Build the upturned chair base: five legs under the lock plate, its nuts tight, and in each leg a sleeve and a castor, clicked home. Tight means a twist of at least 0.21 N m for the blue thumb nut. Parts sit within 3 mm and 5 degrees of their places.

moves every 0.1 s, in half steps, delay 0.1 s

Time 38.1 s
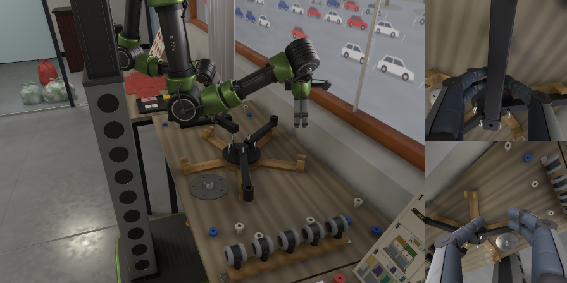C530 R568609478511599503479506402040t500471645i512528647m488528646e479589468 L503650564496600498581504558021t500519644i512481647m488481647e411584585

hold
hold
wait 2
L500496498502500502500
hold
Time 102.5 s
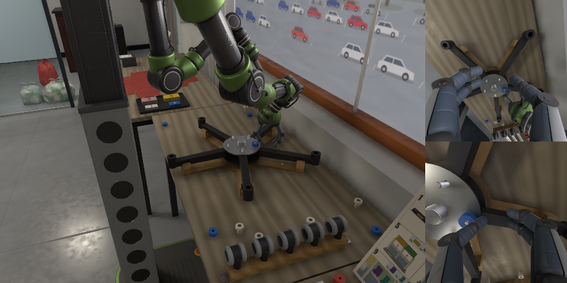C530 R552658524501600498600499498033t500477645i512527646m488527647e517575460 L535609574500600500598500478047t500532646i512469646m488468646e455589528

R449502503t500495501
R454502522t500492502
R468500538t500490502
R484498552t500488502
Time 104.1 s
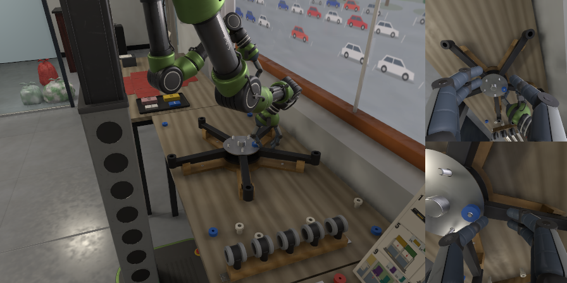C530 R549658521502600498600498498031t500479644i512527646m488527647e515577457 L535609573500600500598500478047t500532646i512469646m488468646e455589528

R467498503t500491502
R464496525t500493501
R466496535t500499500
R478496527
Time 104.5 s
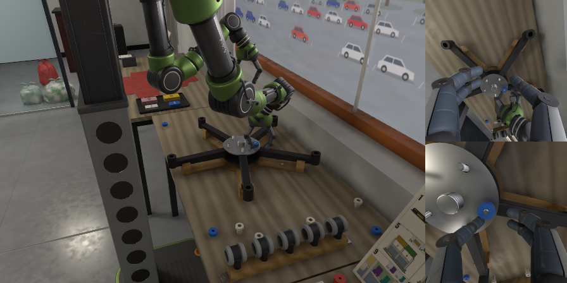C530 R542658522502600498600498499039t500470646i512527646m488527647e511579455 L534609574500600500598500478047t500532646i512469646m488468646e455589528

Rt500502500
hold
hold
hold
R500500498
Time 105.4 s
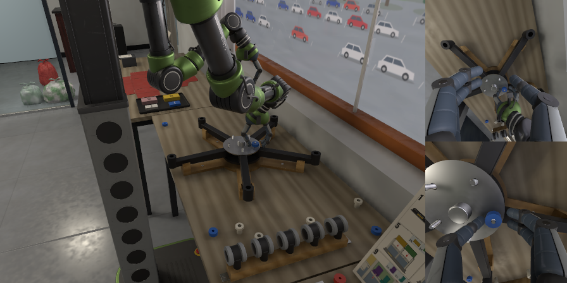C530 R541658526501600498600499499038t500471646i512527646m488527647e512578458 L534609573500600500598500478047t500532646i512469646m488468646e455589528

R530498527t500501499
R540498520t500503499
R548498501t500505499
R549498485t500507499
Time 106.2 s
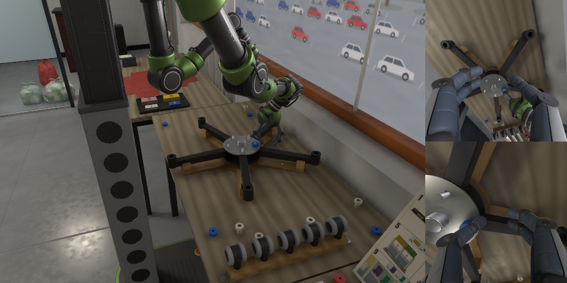C530 R553658529501600498600499498035t500474645i512527646m488527647e521570466 L535609573500600500598500478047t500532646i512469646m488468646e455589528

R442498522t500498501
R435498501t500498501
R442496469
R455494449t500499500
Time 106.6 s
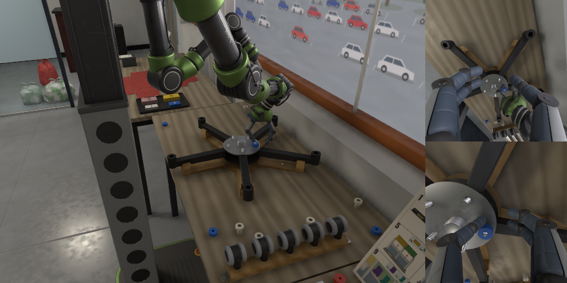C530 R544658532502600497600498499037t500473646i512527646m488527647e517572466 L534609574500600500598500478047t500532646i512469646m488468646e455589528

R474494456
R488498474
hold
hold
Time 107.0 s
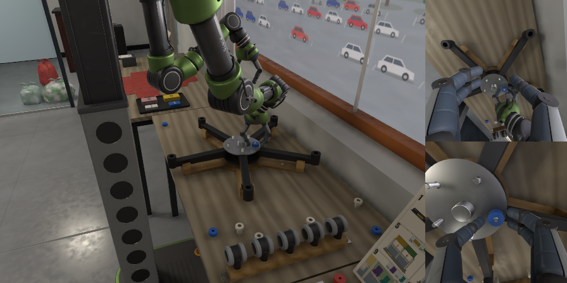C530 R540658525502600498600498499038t500472646i512527646m488527647e511578457 L534609573500600500598500478047t500532646i512469646m488468646e455589528

hold
hold
R498498498t500508500i500493501m500491500
Rt500504499i500498500m500497499
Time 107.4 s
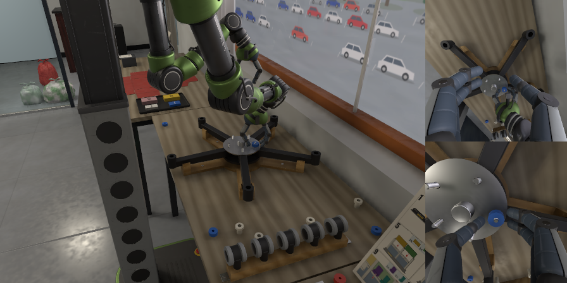C530 R540658526501600498600499499037t500472645i512527646m488527647e511578457 L534609574500600500598500478047t500532646i512469646m488468646e455589528

Rt500515495i500489497m500488496
Rt500505500i500495500m500495500
Rt500497501m500497501
Ri500503502m500499502
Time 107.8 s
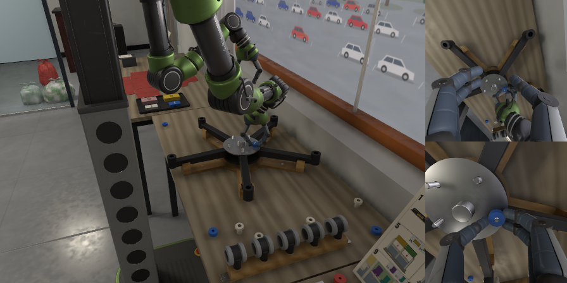C530 R539658526501600498600499499022t500480645i512520646m488518645e511578457 L534609573500600500598500478047t500532646i512469646m488468646e455589528

Rt500510497i500494498m500494498
Rt500525490i500482493m500483493
Rt500534482i500474488m500476488
Rt500528486i500479491m500480491
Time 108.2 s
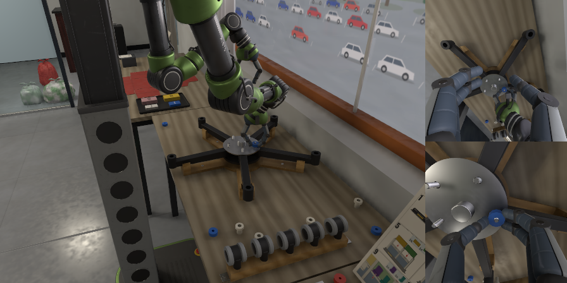C530 R539658526501600498600499499018t500481644i512518646m488515645e511578457 L534609574500600500598500478047t500532646i512469646m488468646e455589528

R500496500500510500500t500528485i500477490m500479490
R500496500500528500500t500528485i500476490
R500496500502556500500t500528486i500477490
R500496500502586500500t500527486m500479491
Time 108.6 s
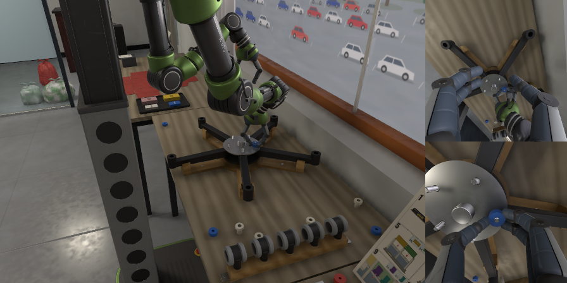C530 R539658526501600497599499489017t500482644i512518646m488515645e510579456 L534609574500600500598500478047t500532646i512469646m488468646e455589528

R500498500500608500500m500480491
R498498500500620500500
R498496500500624500500
R498496500502626500500
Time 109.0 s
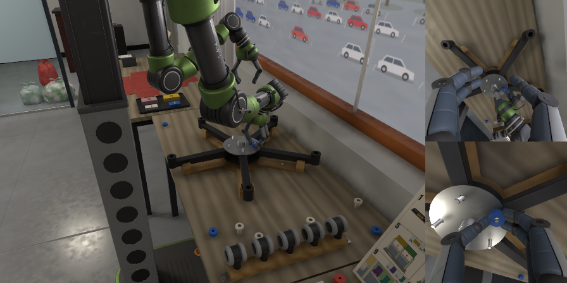C530 R539658526500600497574498433017t500482644i512518646m488515645e505583448 L534609573500600500598500478047t500532646i512469646m488468646e455589528

R498498500502626500500t500526487i500478491
R498498500502624498500
R498498500502618498500
R498496500502604498500m500481492
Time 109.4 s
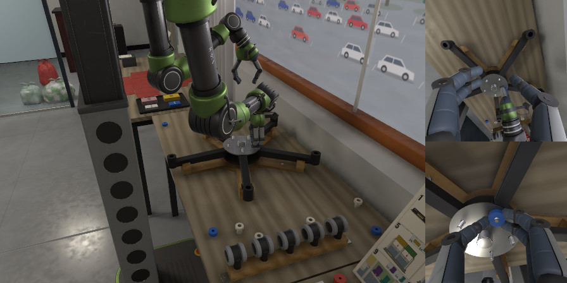C530 R539658526498600497509498400017t500482644i512518646m488515645e498586438 L534609574500600500598500478047t500532646i512469646m488468646e455589528

R498496500502578498500
R498496500502546498500
hold
hold
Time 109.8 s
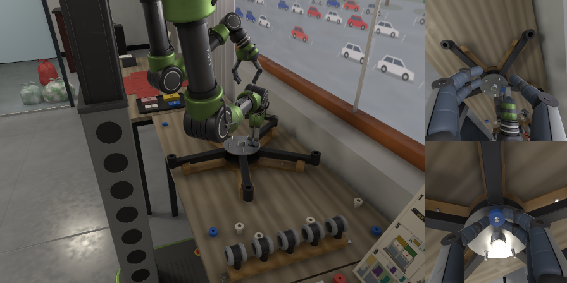C530 R539658527498600499468499405017t500482644i512518646m488515645e495587435 L534609573500600500598500478047t500532646i512469646m488468646e455589528

hold
hold
Rt500519492i500484494m500485494
Rt500507498i500494499m500495499
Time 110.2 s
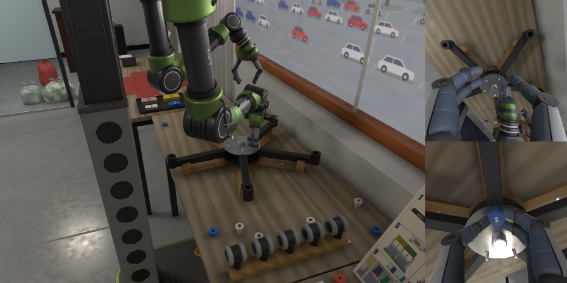C530 R539658527498600500467499406017t500482644i512518646m488515645e494587435 L534609573500600500598500478047t500532646i512469646m488468646e455589528

Rt500499500i500501500m500501500
R498498498t500498500i500502500m500502500
Rt500497499i500503499m500503499
Rt500497500i500504500m500504500
Rt500494500i500506500m500508500
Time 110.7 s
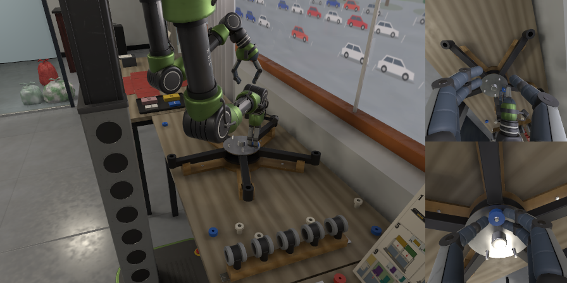C530 R539658527498600500466499406024t500479644i512521646m488518646e494587435 L534609573500600500598500478047t500532646i512469646m488468646e455589528

Rt500495501m500507501
hold
Rt500498501
R498498498500498500500m500502500
R498494498500490500500m500501500
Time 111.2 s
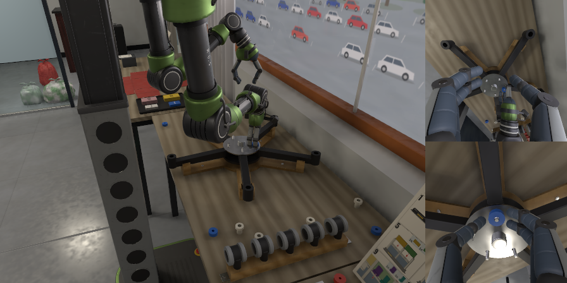C530 R539658527498600500466499406035t500473645i512526646m488525646e494587435 L534609573500600500598500478047t500532646i512469646m488468646e455589528

R498490498500478500500
R498486498500454500500
R498486498500430500500
R500490498500410500500
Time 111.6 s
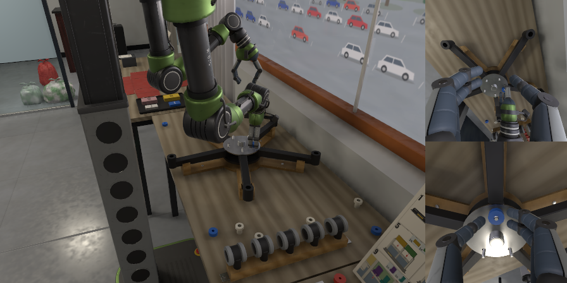C530 R539657526498600499478499402037t500473645i512526646m488526646e495587435 L534609573500600500598500478047t500532646i512469646m488468646e455589528

R500496498502396500500
R500502498504390499500
R500506498506390499500
R500508498506400499500
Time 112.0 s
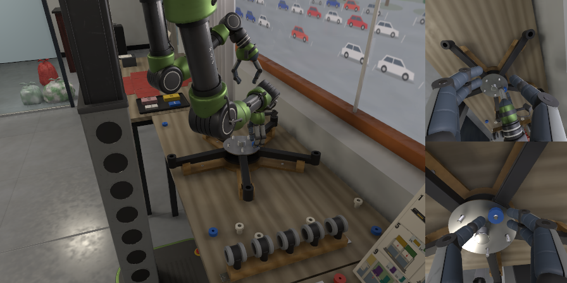C530 R539656526499600498535498406037t500473645i512526646m488526646e499586439 L534609573500600500598500478047t500532646i512469646m488468646e455589528

R500508498504414499500
R500506498502444500500
hold
hold
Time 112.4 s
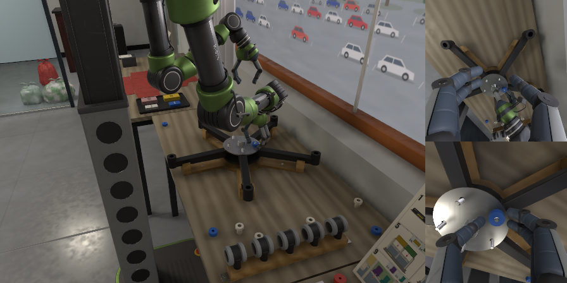C530 R539658526500600500577500437037t500473645i512526646m488526646e504584445 L534609573500600500598500478047t500532646i512469646m488468646e455589528

R498500498500498500500
hold
hold
Rt500508500i500492500m500492500
Rt500503500i500498500m500498500
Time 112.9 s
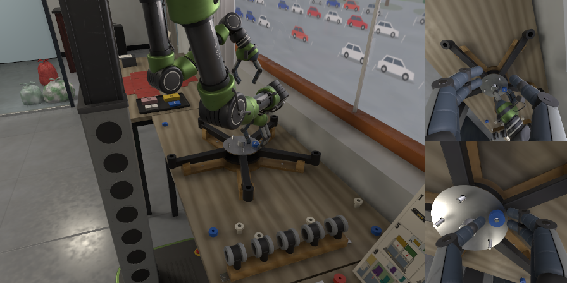C530 R539658526500600500580500440036t500473645i512526646m488526646e505584446 L534609573500600500598500478047t500532646i512469646m488468646e455589528

Rt500515495i500489497m500488497
Rt500505500i500496500m500495500
Rt500500501i500497501
Rt500505499i500497500m500497500
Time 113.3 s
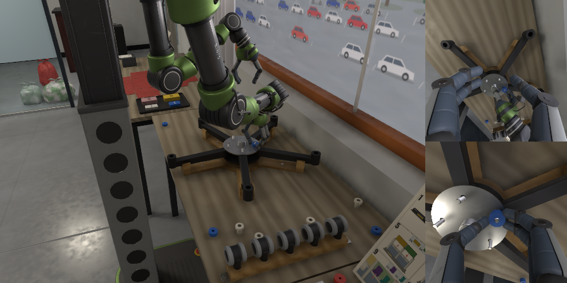C530 R539658526500600500580500440022t500480645i512519646m488518646e505584446 L534609573500600500598500478047t500532646i512469646m488468646e455589528

Rt500520491i500486495m500486494
Rt500524488i500483493m500483493
R500498498500510500500t500522489
R500498498500526500500t500523488i500483493m500483493
